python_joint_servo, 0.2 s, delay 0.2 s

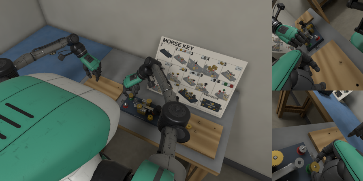R joints 84 -2 -87 38 118 -79 -87, 521 86 50, 0 0 -100, -52 85 0, 10, tips 12 29 124, 17 64 125, 7 45 69, -10 42 61, -22 41 56. L joints 86 61 -87 76 123 -79 -83, 502 301 93, 0 0 -100, 6 100 0, 15, tips 15 -25 124, 15 -68 126, 6 -43 74, -10 -40 66, -21 -39 59. Torso joints 285. Base. Camera -45 -220 849, 58 28 -77, 44 -90 1
right.servo_j([1.458, -0.034, -1.525, 0.656, 2.061, -1.384, -1.526])
right.gripper.move(0.010)
right.move_thumb(0.012, 0.029, 0.124)
right.move_index(0.017, 0.064, 0.125)
right.move_middle(0.007, 0.045, 0.069)
right.move_ring(-0.010, 0.042, 0.061)
right.move_little(-0.022, 0.041, 0.056)
left.servo_j([1.499, 1.061, -1.512, 1.331, 2.155, -1.373, -1.457])
left.gripper.move(0.015)
left.move_thumb(0.015, -0.025, 0.124)
left.move_index(0.015, -0.068, 0.126)
left.move_middle(0.006, -0.043, 0.074)
left.move_ring(-0.010, -0.040, 0.066)
left.move_little(-0.021, -0.039, 0.059)
torso.move(0.285)
base.move(0.000, 0.000, 0.000)

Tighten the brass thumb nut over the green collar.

right.servo_j([1.459, -0.033, -1.525, 0.658, 2.061, -1.384, -1.524])
right.gripper.move(0.017)
right.move_thumb(0.015, 0.025, 0.124)
right.move_index(0.015, 0.068, 0.125)
right.move_little(-0.021, 0.041, 0.056)
left.move_ring(-0.010, -0.040, 0.065)
base.move(0.000, 0.000, -0.001)
